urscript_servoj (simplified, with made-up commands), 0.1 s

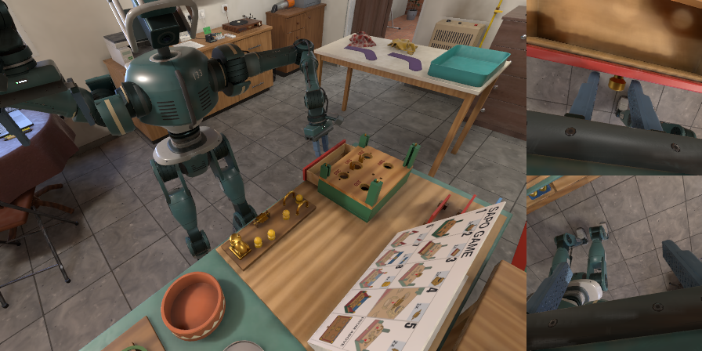R joints 162 57 -122 99 -49 115 -139, 328 -318 444, 0 0 -100, 0 -100 0, 110. L joints 106 91 -120 124 70 -68 47, 370 401 70, 25 5 -97, 16 -99 -1, 36. Torso joints 427. Base. Camera 954 -198 712, -64 36 -68, 54 84 -7
right: servoj([2.8281, 0.9939, -2.1294, 1.7287, -0.8566, 2.0094, -2.4325])
right: rq_move(0)
left: servoj([1.8455, 1.5896, -2.0994, 2.1681, 1.2258, -1.1842, 0.8162])
left: rq_move(172)
set_torso([0.427])
set_base([0.000, 0.000, 0.0000])

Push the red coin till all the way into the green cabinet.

left: servoj([1.8053, 1.4978, -2.1152, 2.0875, 1.2297, -1.1143, 0.8392])
set_base([0.000, 0.000, 0.0001])
